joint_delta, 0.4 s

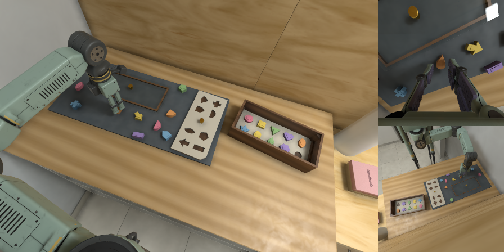R joints -86 99 84 100 81 94 10, 643 294 59, 0 0 -100, -42 -91 0, 33. Torso joints 618. Base. Camera 321 -78 660, 48 12 -87, 33 -94 5

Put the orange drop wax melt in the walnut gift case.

R499497503501503497500500 B500500500
